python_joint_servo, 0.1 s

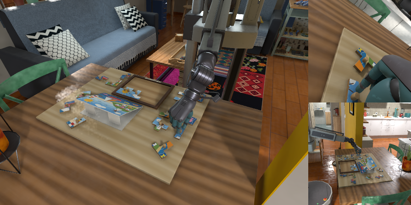R joints -3 73 101 -26 -42 42, 717 -9 38, 0 0 -100, 91 -42 1, 6, tips 15 30 122, 15 66 123, 6 36 87, -9 31 78, -19 32 70. Torso joints 702. Base. Camera 1240 93 596, -72 -31 -63, -39 92 0
arm.servo_j([-0.054, 1.279, 0.101, -0.447, -0.734, 0.738])
arm.gripper.move(0.006)
arm.move_thumb(0.015, 0.030, 0.122)
arm.move_index(0.015, 0.066, 0.123)
arm.move_middle(0.006, 0.036, 0.087)
arm.move_ring(-0.009, 0.031, 0.078)
arm.move_little(-0.019, 0.032, 0.070)
torso.move(0.702)
base.move(0.000, 0.000, 0.000)

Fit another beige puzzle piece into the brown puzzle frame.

arm.gripper.move(0.003)
arm.move_thumb(0.015, 0.032, 0.123)
arm.move_index(0.016, 0.063, 0.123)
arm.move_ring(-0.008, 0.031, 0.078)
arm.move_little(-0.018, 0.032, 0.071)
